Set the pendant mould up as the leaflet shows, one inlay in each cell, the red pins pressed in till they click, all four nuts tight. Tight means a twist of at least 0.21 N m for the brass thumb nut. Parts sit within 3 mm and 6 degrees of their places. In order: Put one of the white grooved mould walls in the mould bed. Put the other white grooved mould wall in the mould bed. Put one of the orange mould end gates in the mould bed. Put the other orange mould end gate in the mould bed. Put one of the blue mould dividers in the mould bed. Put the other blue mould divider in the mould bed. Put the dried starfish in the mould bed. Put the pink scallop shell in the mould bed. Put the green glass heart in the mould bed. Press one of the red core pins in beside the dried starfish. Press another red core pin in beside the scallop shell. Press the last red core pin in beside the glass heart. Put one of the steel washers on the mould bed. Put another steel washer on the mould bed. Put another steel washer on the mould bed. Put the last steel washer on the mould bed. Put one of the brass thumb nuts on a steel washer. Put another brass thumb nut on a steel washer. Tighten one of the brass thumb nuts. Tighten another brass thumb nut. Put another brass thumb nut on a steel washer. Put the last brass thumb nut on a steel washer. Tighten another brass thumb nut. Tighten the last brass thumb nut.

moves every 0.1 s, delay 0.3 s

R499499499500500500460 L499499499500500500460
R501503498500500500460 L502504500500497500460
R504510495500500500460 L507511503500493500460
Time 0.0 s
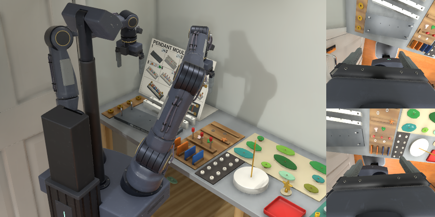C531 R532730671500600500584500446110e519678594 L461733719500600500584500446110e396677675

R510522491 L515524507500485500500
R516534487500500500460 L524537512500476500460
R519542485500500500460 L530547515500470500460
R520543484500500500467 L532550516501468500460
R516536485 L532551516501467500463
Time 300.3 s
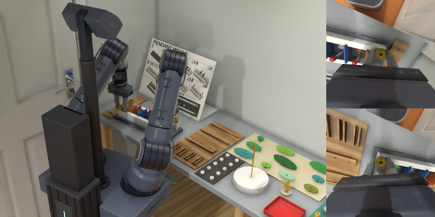C531 R500793694500600500405500531032e507684634 L447794736500600500410500544028e450689672

R500499499500500500500
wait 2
R500499498500523500500 L500499499500523500500
R500499498500547500500 L500499499500547500500
R500499498500557500500e479497502 L500499499500557500500
R500499498500557500500 L500499499500557500500
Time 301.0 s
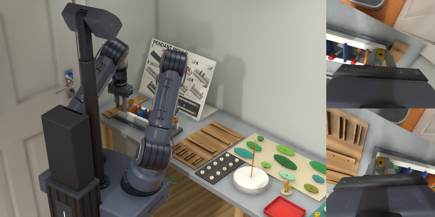C531 R500793694500600500409500542027e506684634 L447794736500600500416500554028e449688673

R500499499500558500500 L500499499500557499500
R500499499500558500500 L500499499500558499500
R500499499500558500500e476500503 L500499499500558500500
R500499499499557500500 L500499499500556500500
R500499499500557500500 L500499499499556500500
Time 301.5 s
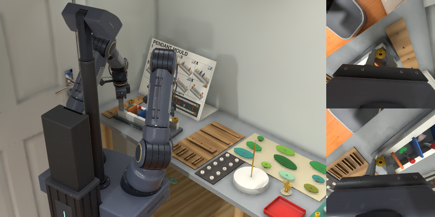C531 R500793694500600500501500600027e496683635 L447794736500600500516500599028e435683678

R500499499500557500500e475503504 L500499499499557500500
R500499499500557500500 L500499499499557500500
R500499499500556500500 L500499499500556500500
R501499499500556500500e473507506 L500499499500556500500
R501499499499556500500 L500499499500556500500
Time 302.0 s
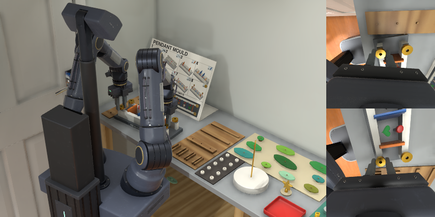C531 R500793694500600500582500557027e483684637 L447794736500600500590500544028e423682684

R501499499499557500500 L500499499499557500500
R501499499500556499500 L500500499499556500500
R501499499500557499500e472513506 L500500499500557500500
R501500499500557499500 L500500499500556499500
R501500499500557500500 L500500499500557499500
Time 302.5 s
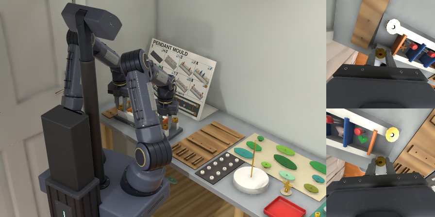C531 R500793694500600500591500458027e470688639 L447794736500600500584500445028e414682688

R501499499500557500500e474517508 L500499499500557500500e492502506
R501499499500557499500 L500499499500557500500
R501500499500556499500 L500499499500557500500
R501500499500557500500 L500499499500557500500
R501500499500558500500e479521508 L500499499500557500500
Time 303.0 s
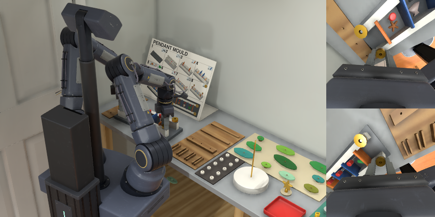C531 R500793694500600500499500400027e456696643 L447794736500600500485500401028e408683692

R501500499500556500500 L500500499500556500500
R501500499500557499500 L500500499500557500500
R501500499499558500500e483523508 L500500499500558500500
R501500499500558500500 L500500499500558500500
R501500499500557500500 L500499499500557500500
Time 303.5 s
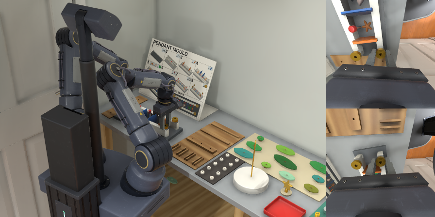C531 R500793694500600500419500442027e446705646 L447794736500600500411500454028e402685695

R501500499500553499510e488520506 L500499499500553500510
R501499498500534499507 L500499499500534500507
R500499498500513500500 L500499499500513500500
R500500498500502500500 L500499499500502500500
hold
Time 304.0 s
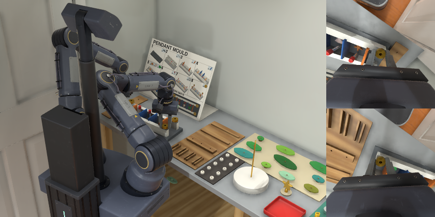C531 R500793694500600500405500531027e439715649 L447794736500600500410500544032e398688698

hold
R501499499500496500500 L501499498500496500500
R501499499500477500500 L501499498500477500500
R501499499500456500500e509486497 L500499499500455500500
R500499499500444500500 L500499499500444500500
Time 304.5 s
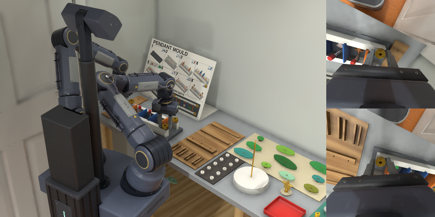C531 R500793694500600500404500529034e439715649 L447794736500600500410500543035e398688698

R500500498500443500500e513482495 L500499499501444500500
R500499498500442500500 L501499498501443500500
R500499498500444500500 L500499498500443500500
R500499499500443500500e517481495 L500499499500443500500
R500500499500443500500 L500500499500443500500
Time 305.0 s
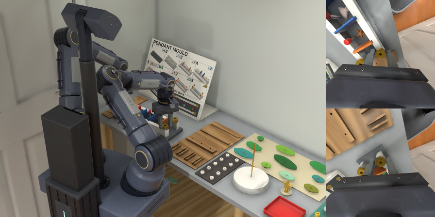C531 R500794694500600500420500440034e446706646 L447794736500600500412501452035e402686695

R500499499500444500500 L500500499500444500500
R500499499500443500500e522483494 L500499499500443501500e515497493
R501499499500443500500 L501498499500443500500
R501499499500444500500e523485495 L501499498500444500500
R500499499500444500500 L500500498500444500500
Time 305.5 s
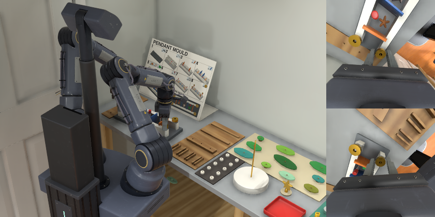C531 R500793694500600500512500401034e456695643 L447794736500600500498500400035e408684692

R500500499500444500500 L500500499500444500500
R500499498500443500500e526489495 L500499499500443500500
R500499498500444500500 L500498499500443500500
R500499499500445500500 L500499499500444500500
R500499499500443500500e526493497 L500499499500443500500
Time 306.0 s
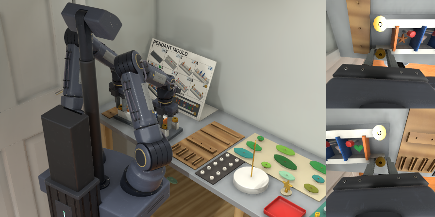C531 R500793694500600500592500462034e469688639 L447794736500600500586500449035e415682688

R500499499500444500500 L500499499500444500500
R500499499500442500500 L500499499500442500500
R500500499500444500500e524497498 L500499499500444500500e523501490
R500500499500443500500 L500499499500443501500
R500499499500443500500 L500499498501444501500
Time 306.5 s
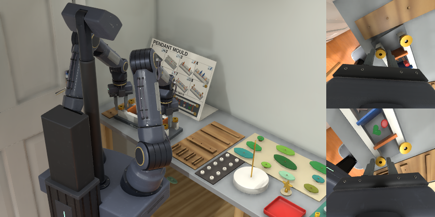C531 R500793694500600500580500560034e483684637 L447794736500600500588500548035e423682684

R500499499500443500500e523500498 L500500499501444500500
R500499499500444500500 L500500499501443500500
R500500499500444500500 L499499499500443500500
R500499499500443501500e520501499 L500499499500443500500
R500499499500443500500 L500499499500444500500
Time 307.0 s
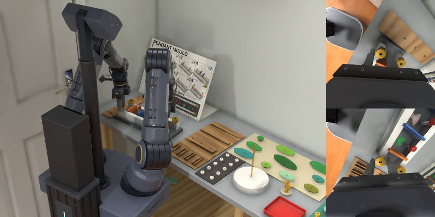C531 R500793694500600500488500599034e496683635 L447794736500600500502500600035e436683678

R499499499500444500500 L500500499500445500500
R499500499500448500484 L500500499501448500484
R500500499500467500500 L500499499501466500500
R500499499500488500500 L499499499500488500500
R499499499
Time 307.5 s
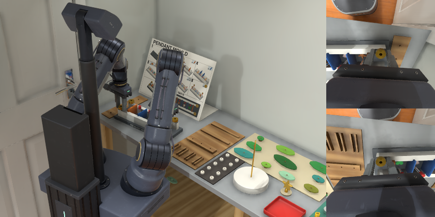C531 R500793694500600500409500541034e506684635 L447794736500600500415500553035e449689673

hold
hold
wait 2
R500499498500524500500e490498500 L500500498500524500500
R500499498500547500500 L500500498500548500500
R500499498500556500500 L500500498500558500500
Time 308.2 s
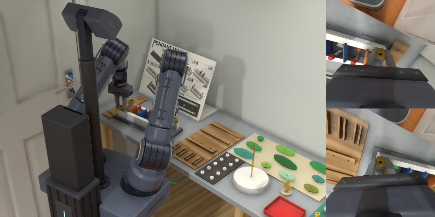C531 R500793694500600500405500530027e508684635 L447794736500600500410500544027e451689672

R500499498500558500500e479498502 L499500498499560500500
R500499498500558500500 L499500499499559500500
R500499499500558500500 L499500499499559500500
R500499499500558500500e476500503 L500500499500560500500
R500499499500557500500 L500500499499559500500
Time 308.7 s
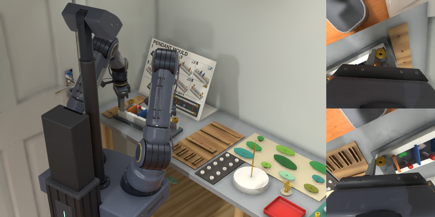C531 R500794694500600500480500598027e498683635 L447794736500600500499500600027e438684677

R500499499500557499500 L500500499499559500500
R500499499500558499500 L500500499499560500500
R500499499500557500500e473504505 L500500499500560500500
R500499499500557500500 L500500499500559500500
R500499499500558500500 L500500499499560500500
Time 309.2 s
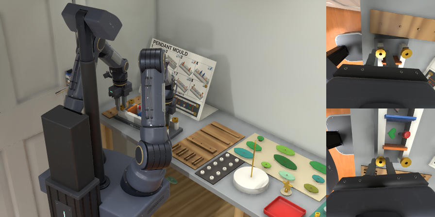C531 R500794694500600500568500574027e486683636 L447794736500600500582500557027e425682683

R500499499500557500500 L500500499499559500500
R500500499500557500500e472510507 L500500499500559500500
R501500499499556500500 L500500499500558499500
R501500499499557500500 L500500499500560500500
R501500499500556500500e473515507 L500500499500559500500
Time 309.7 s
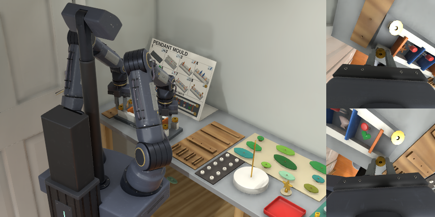C531 R500794694500600501598500478027e472687639 L447794736500600500589500454027e415682688

R501500499500558499500 L501500499500560500500
R501499499500556499500 L501500499500558500500
R501499499500556499500 L501500499499558500500
R501499499500557500500e476520508 L501500499499559500500
R501499499500557500500 L501500499500559500500
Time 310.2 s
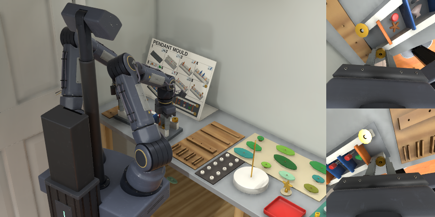C531 R500794694500600500530500405027e458694642 L447794736500600500500500400027e407684692

R501499499500557500500 L501500499500559500500
R501500499499556500500 L501500499500558500500e493503505
R501500499499557500500 L500500498500560500500
R501500498500556500500e483523507 L500500498500559500500
R501500498500555499500 L500500498500557500500
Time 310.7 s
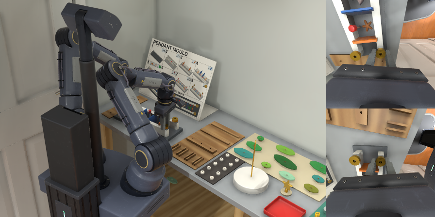C531 R500794694500600500432500427027e447704646 L447794736500600500411500454027e402686695

R501499498500544499500 L500500498500545500500
R501499498500531500500 L500500498500532500500
R501499498500526500500 L500500498500526500500
R501499498500523500500e495510504 L500500498500523500500
R500499498500514500500 L500500499500514500500
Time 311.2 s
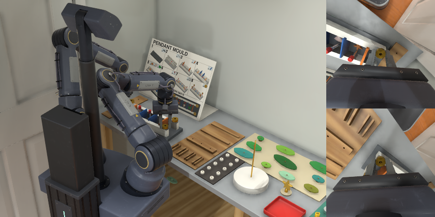C531 R500794694500600500400500502027e441713648 L447794736500600500408500539027e398688698

hold
R500499498499502500500
hold
hold
R500499498500501500510 L500500499500501500510
